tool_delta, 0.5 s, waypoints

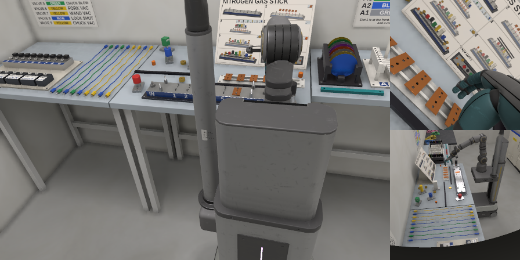R 238 575 1087, 0 100 2, 27 -2 96, 66, tips 13 0 104, 18 79 105, 3 79 105. Base. Camera 1509, -6 62 79, 100 9 0

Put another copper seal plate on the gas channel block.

R448546541499499500501t500500500i500501500m500500500 B500500500
